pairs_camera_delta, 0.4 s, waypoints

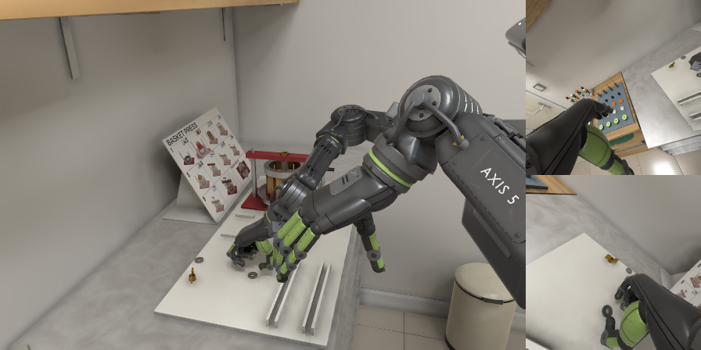R -25 227 995, 4 92 38, -95 -8 29, 20, tips 17 22 106, 17 72 107, 6 44 75, -10 40 66, -22 39 59. L 86 112 524, 4 92 39, 100 0 -10, 96, tips 15 12 123, 21 -106 124, 4 -106 125, -13 -107 122, -28 -104 102. Base. Camera 626, -4 -92 -39

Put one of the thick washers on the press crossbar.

R: position x=+0 y=+21 z=+10 grip=-5 thumb thumb_x=+0 thumb_y=+5 thumb_z=+0 index index_x=+0 index_y=-4 index_z=+0 middle middle_x=+0 middle_y=+0 middle_z=+0 ring ring_x=+0 ring_y=+0 ring_z=-1 little little_x=+0 little_y=+0 little_z=+0 | L: position x=+0 y=+0 z=+0 rotation rx=-0.5 ry=+0.4 rz=+0.4 | base forward=-1 left=+0 turn_left=+0.0
